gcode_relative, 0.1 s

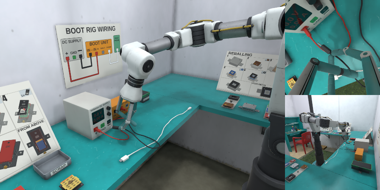R 525 127 74, 28 15 -95, -84 -45 -31, 30, tips 0 53 155, 6 0 195, -6 0 194. Base. Camera 24 574 487, 60 -71 -38, -76 -65 -1

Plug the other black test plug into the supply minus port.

G91 G1 X5.6 Y-8.0 Z-3.8 A0.2 B-0.1 C-4.2 S36.4
